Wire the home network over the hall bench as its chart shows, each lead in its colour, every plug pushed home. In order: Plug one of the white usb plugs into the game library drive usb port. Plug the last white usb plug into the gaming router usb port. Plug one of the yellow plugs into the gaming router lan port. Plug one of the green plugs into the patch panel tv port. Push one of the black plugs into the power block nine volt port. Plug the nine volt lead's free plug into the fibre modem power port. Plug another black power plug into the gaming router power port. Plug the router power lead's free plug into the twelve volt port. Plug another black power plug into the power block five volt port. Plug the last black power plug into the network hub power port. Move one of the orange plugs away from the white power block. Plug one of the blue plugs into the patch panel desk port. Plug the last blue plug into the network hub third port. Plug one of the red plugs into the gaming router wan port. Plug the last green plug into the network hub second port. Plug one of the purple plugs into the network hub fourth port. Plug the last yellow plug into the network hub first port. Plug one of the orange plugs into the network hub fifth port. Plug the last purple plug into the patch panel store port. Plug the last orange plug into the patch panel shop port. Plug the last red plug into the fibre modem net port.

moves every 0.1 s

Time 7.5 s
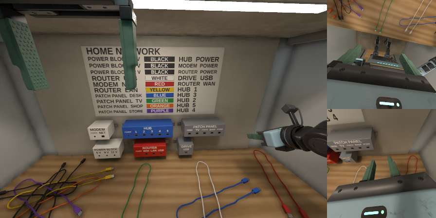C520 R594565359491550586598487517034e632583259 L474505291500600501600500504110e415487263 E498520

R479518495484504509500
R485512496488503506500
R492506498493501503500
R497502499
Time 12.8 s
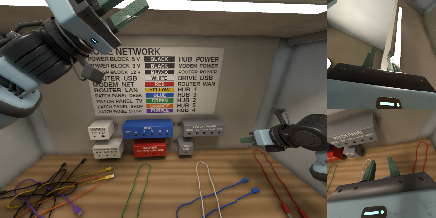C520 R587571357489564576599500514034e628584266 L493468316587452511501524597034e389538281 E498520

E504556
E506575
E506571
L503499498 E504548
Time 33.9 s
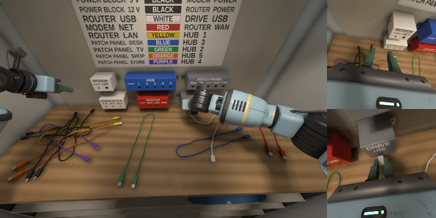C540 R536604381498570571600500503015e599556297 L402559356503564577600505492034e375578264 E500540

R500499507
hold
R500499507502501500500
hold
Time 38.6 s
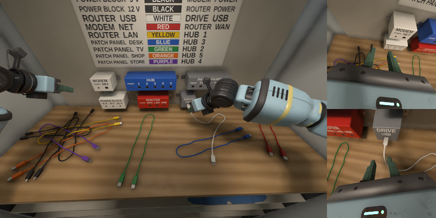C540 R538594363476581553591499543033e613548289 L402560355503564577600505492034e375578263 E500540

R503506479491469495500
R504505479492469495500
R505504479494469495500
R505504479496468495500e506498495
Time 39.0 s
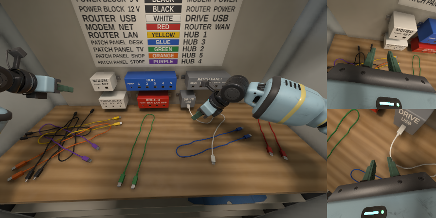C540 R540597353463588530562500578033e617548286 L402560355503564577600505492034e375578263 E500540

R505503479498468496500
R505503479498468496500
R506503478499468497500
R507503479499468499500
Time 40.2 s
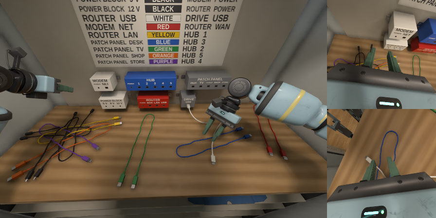C540 R548601326461584463431500573033e618553285 L402560356503564577600505492034e375578263 E500540

R508507479492469507500
R508508479491470507500
R508507482492474505500
R508507484493478503500
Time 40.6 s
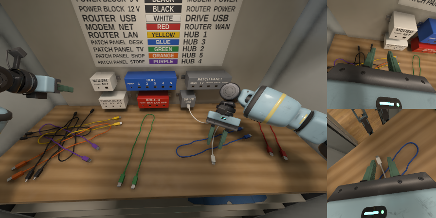C540 R552604317475575439408500539033e612557289 L402560355503564577600505492034e375578263 E500540

R506505488494482502500e489499507
R504504491495486502500e491493507
R503501496497493501500e495493505
R501501498
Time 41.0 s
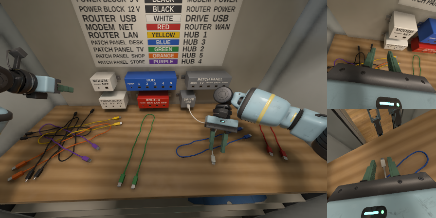C540 R554605314484570431403500523033e609556291 L402560355503564577600505492034e375578263 E500540

hold
hold
hold
R500509500500499500500
R500518499
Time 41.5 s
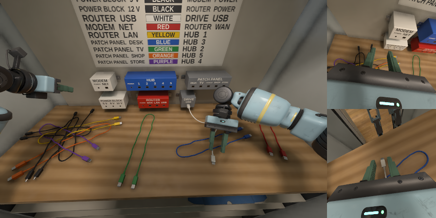C540 R554606314484571431403500523033e609557291 L402560356503564577600505492034e375578263 E500540

R500522499
R500520499
R499517498
R499514498501500500500
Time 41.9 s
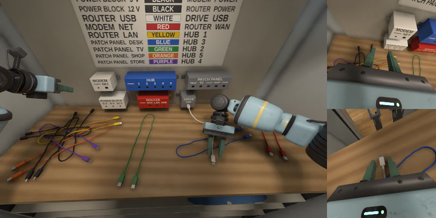C540 R553615313484570431403500522033e608561291 L402560355503564577600505492034e375578263 E500540

R499511498
R500508498
R500504499
hold
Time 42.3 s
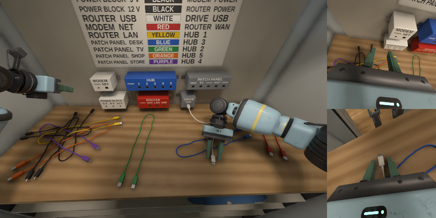C540 R553618313484571431402500522033e608563291 L402560356503564577600505492034e375578263 E500540

hold
R500502499500500500467
hold
hold
R497501500
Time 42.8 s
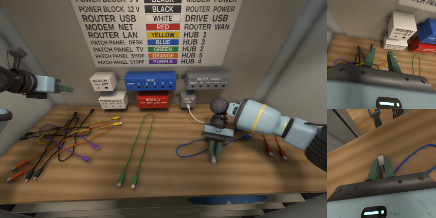C540 R554618313485571431402500522015e608563291 L402560356503564577600505492034e375578263 E500540

hold
hold
hold
hold
R501491505
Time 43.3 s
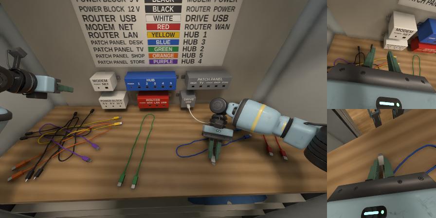C540 R553618313485571431402500522015e608563291 L402560355503564577600505492034e375578263 E500540

R502480512500501500500e497487505
R501467520502504500500
R497463524503509499500
R489471523506518497500
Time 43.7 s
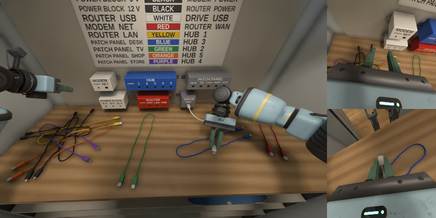C540 R554608319482572433404500526015e606556293 L402560355503564577600505492034e375578263 E500540

R481484519508526496500
R478492516510529495500e514490492
R478495516509530494500e513490492
R478496516508531493500e510490494
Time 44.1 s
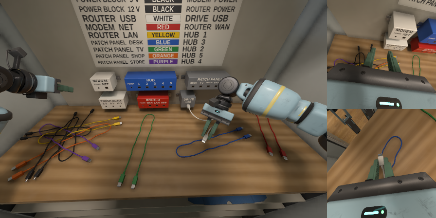C540 R545601327465581453420500560015e611552291 L402560356503564577600505492034e375578263 E500540

R478497515506531493500e507491496
R478497515504531494500e504492498
R478498515503532495500e501493500
R479499515502532496500e498493502
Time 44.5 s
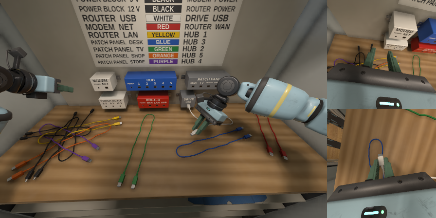C540 R535600334458589482461500592015e612548290 L402560355503564577600505492034e375578263 E500540

R479499516501532496500e496492503
R479500515500532497500e493492505
R478500515500532498500e491491506
R479499515500532500500
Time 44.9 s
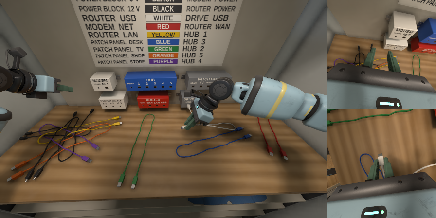C540 R527599340458591501502500600015e609545292 L402560355503564577600505492034e375578263 E500540

R479499515500532502500
R480498515501533503500
R479499515502533503500
R480499515503532504500
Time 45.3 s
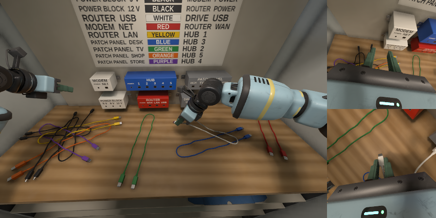C540 R518599347461589522548499588015e604542295 L402560355503564577600505492034e375578263 E500540

R480498515503532505500e481494509
R481497515505532505500e477494510
R482496515507531505500e476498510
R483496515509530505500e473502510
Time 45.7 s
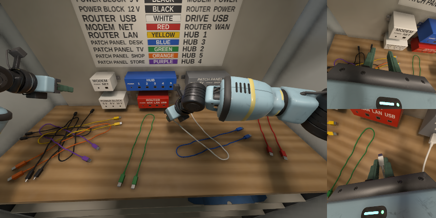C540 R508598354472584547585499552015e594540299 L402560355503564577600505492034e375578263 E500540

R484497514510530505500e470504510
R485497514510528504500
R488500514509525502500
R491505520507519501500
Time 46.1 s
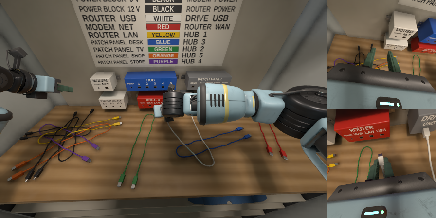C540 R502597360491574566599500514015e580543303 L402560355503564577600505492034e375578263 E500540

R494512525505514501500
R497516525503507500500
R499514522e487508501
R500512517e493505500
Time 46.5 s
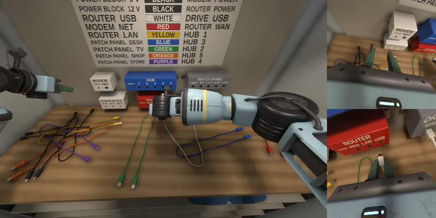C540 R500602370499571571600499501015e571548304 L402560355503564577600505492034e375578263 E500540

R500508512500500501500e495504500
R500505506
hold
hold
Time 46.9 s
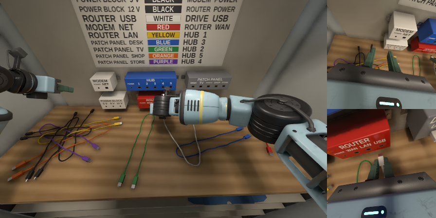C540 R500605374499571571600500501015e569549304 L402560356503564577600505492034e375578263 E500540

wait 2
R501500501
R501499503
R502498504
R502498504
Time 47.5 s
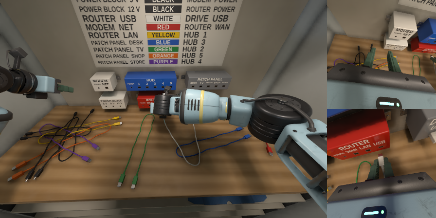C540 R500604375499571571600500502015e569549304 L402560356503564577600505492034e375578263 E500540

R503498504500501500500
R503498505
R502498505
R501499505
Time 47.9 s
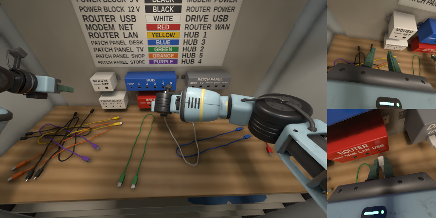C540 R501604377499571571600500501015e569549304 L402560356503564577600505492034e375578263 E500540

R500499505
R500500505
R500500505
R500500506
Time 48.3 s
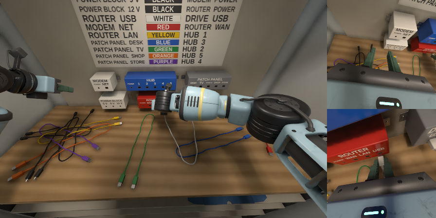C540 R501604379499571571600500501015e568549304 L402560356503564577600505492034e375578263 E500540

R500500506
R500500506
R500500507
R500500509
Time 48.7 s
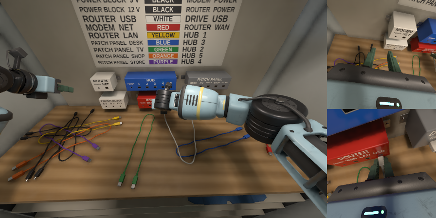C540 R501603381500571570600500501015e567550305 L402560356503564577600505492034e375578263 E500540

R500501510
R500501511
R500500512
R500501501500500500500
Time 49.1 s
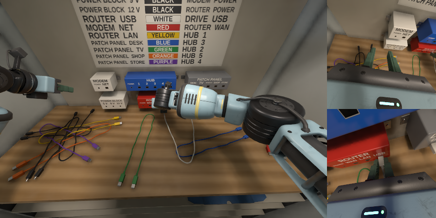C540 R501603383500572570600500501015e566550305 L402560356503564577600505492034e375578264 E500540

R500501502501500500500
hold
hold
hold
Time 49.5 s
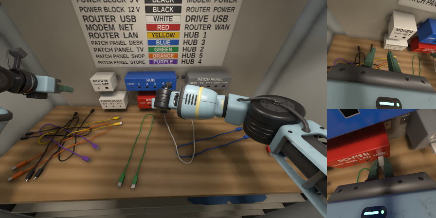C540 R501603382500571570600500501015e566550305 L402560356503564577600505492034e375578263 E500540

hold
R500501501
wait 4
R500500500
hold
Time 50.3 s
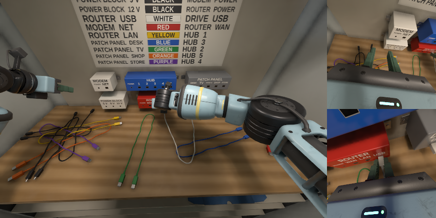C540 R501603382500571570600500501015e567550305 L402560356503564577600505492034e375578263 E500540

hold
hold
R500500500500500500512 L506509503500505500500
L513519508499511500500
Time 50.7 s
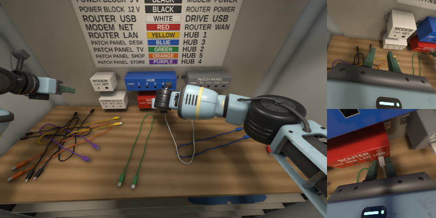C540 R501603382500571570600500501027e567550305 L404563357507564576599505487034e375579263 E500540

L520531512498517499500
L524538514498522499500
L528545516498526500500
R500499499 L531548517497527500500
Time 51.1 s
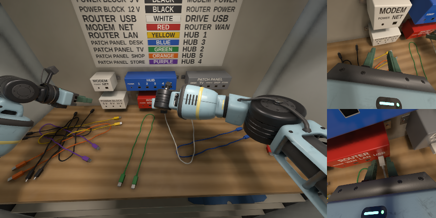C540 R501603382500571570600500501027e567550305 L415580363532567567589503454034e379584263 E500540

R500492493 L532549517497528500500
R501484486501500500500 L531547516498528500500
R507475478 L527542513498524501500
R516471473500500500505 L522535511498520501500
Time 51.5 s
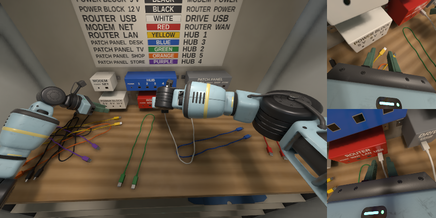C540 R503597376500570571600500501027e572546304 L426597369553569549568501427034e388588271 E500540

R531471476501499500500e540480494 L517526508499516501500
R546477483501498500503e550482489 L512519505500511501500
R554481487501498500500e554486484 L507510503500506501500
R556482489501498500500e555491479
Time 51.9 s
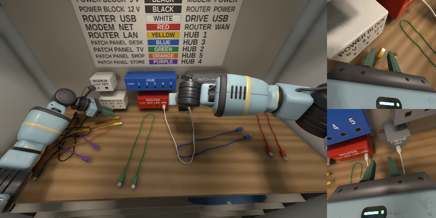C540 R523586367498569572600500503034e592539300 L431606372560571538554500416034e394587276 E500540

R556483490501498500500e553493475 L500500500
R556484491501499500500e550493472
R556483491502499500500e548494468
R556484490502498500500e546496464
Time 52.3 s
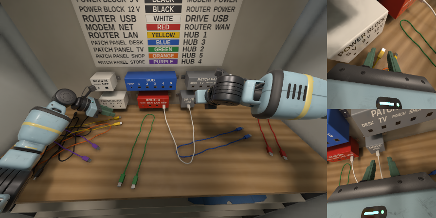C540 R544580364496568574600500505034e614536288 L431606372560571538554500416034e394587277 E500540

R556482490e543496461
R556484490501498500500e539499459
R555483491501498500500e535500458
R554484491501498500500e530501458
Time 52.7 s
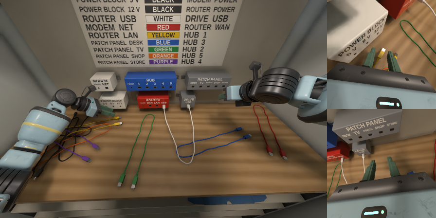C540 R571571359493566575600500509034e632536270 L431606372560571538554500416034e394587277 E500540

R548486491501499500500
R540488493502499500500
R530493495
R522493497
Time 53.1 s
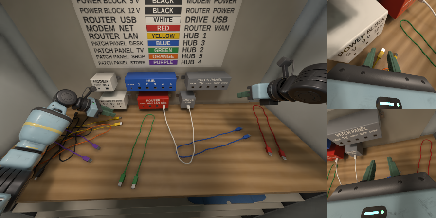C540 R587567357492564576599500510034e640538257 L431606372560571538554500416034e394587277 E500540

R512496498
hold
R500500500
hold
L500501500500500500503
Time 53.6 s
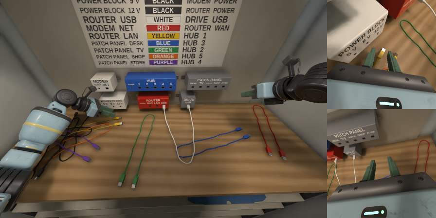C540 R588567356492565576599500510034e641538255 L431606372560571538554500416034e394587277 E500540

L504508502500502500500
L508517504500504500500
L509520505500505500500
L508519504500505500500
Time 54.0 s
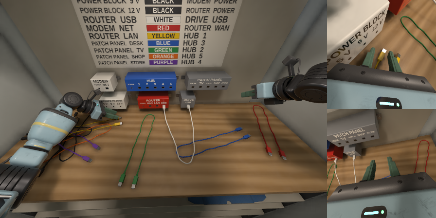C540 R588567356492565576599500510034e641538255 L434613374562571535549500413037e398588279 E500540

L507517503500504500500
L506515502500503500500
L504512502
L503511501499500500503
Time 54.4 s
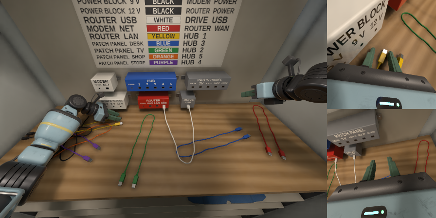C540 R588567357492564576599500510034e641538256 L435617376563570533546501411036e401588281 E500540

L503511501499500500503
hold
L502512501498500501500
hold
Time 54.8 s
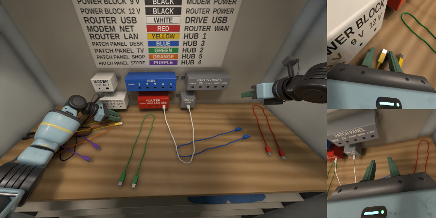C540 R588567357492564576599500510034e641538256 L435617376563570534546501411038e401589281 E500540

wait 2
L500508500
L497506499
L497505499
hold
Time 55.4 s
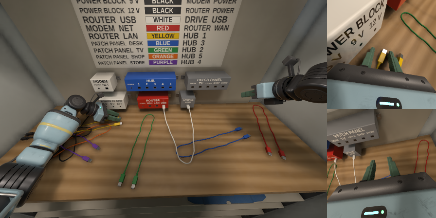C540 R588567357492564576599500510034e641538255 L435617375563570533545501411039e400589280 E500540

hold
L497506499498500500461
hold
L498506498498499501500
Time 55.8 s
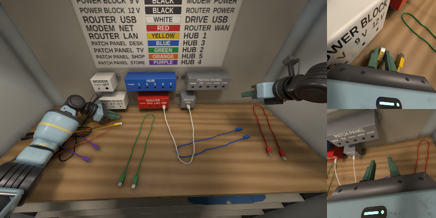C540 R588567357492565576599500510034e641538255 L434617375564570533546501411019e400588280 E500540

hold
L500506497498500501500
hold
hold
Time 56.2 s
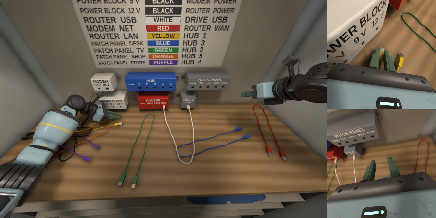C540 R588567357492564576599500510034e641538255 L434617375563570533546501411014e400588280 E500540

hold
L500503499499500501510
L499501499499500501508
L496500499
L493500498499500500500
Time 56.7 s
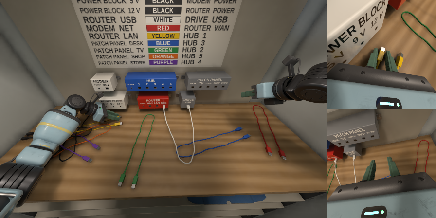C540 R588567357492565576599500510034e641538255 L434617375563571533546501411022e400588280 E500540

L493500497
L495500497
R500500500 L497500498
hold
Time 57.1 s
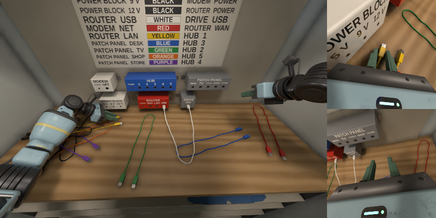C540 R588567357492564576599500510034e641538255 L432617374563571532546500411022e399588279 E500540

hold
L500500501500500500478
L500501500
hold
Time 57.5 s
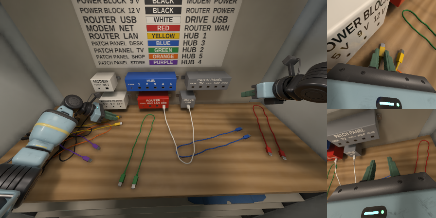C540 R588567357492564576599500510034e641538255 L432617374563571533546500411014e399588279 E500540

hold
hold
hold
hold
L495492498
